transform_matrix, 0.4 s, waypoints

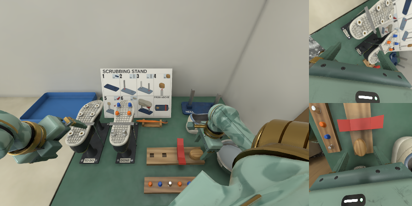R 223 -386 893, 8 12 -99, 84 -54 0, 74. L 464 28 1060, 37 -33 -87, 10 -92 39, 110. Base. Head -38 42. Camera 117 -51 1425, 59 -45 -67, -61 -79 0
right matrix: 0.537 0.840 0.076 0.223 0.832 -0.543 0.117 -0.386 0.140 0.000 -0.990 0.893; gripper: 0.074
left matrix: 0.922 0.097 0.374 0.464 0.230 -0.916 -0.330 0.028 0.310 0.390 -0.867 1.060; gripper: 0.110
base: 0.000 0.000 0.000
head: -0.658 0.737

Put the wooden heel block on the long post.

right matrix: 0.544 0.836 0.063 0.227 0.828 -0.548 0.115 -0.376 0.131 -0.010 -0.991 0.838
left matrix: 0.923 0.097 0.373 0.465 0.230 -0.915 -0.330 0.028 0.310 0.390 -0.867 1.060
